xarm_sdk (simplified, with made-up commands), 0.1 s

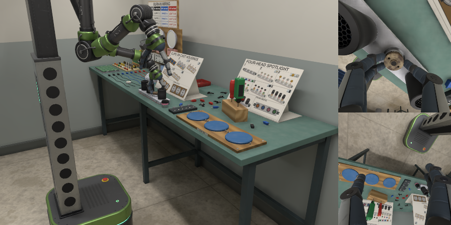R 279 -479 1128, 4 14 -99, -46 88 10, 126, tips 0 -75 146, 12 74 147, -12 74 147. L 538 81 849, -1 0 -100, 67 -74 -1, 37, tips 0 27 145, 12 -28 147, -12 -27 146. Base. Camera -251 -1620 1380, 43 83 -34, 88 -47 -2
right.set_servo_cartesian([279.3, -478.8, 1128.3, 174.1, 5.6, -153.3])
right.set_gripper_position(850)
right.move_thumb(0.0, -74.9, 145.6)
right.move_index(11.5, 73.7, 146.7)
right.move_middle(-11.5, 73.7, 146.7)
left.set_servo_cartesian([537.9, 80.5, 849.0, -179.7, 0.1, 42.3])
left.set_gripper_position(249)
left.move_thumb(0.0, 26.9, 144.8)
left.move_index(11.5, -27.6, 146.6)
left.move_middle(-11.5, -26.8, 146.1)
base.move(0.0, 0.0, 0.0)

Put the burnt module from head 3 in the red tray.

right.move_thumb(0.0, -74.8, 145.6)
right.move_index(11.5, 73.6, 146.8)
right.move_middle(-11.5, 73.6, 146.8)
left.set_servo_cartesian([538.1, 80.7, 854.8, -179.6, 0.1, 41.3])
left.set_gripper_position(142)
left.move_thumb(0.0, 20.0, 143.2)
left.move_index(11.5, -20.9, 145.2)
left.move_middle(-11.5, -20.7, 145.3)
base.move(0.0, -0.1, 0.0)
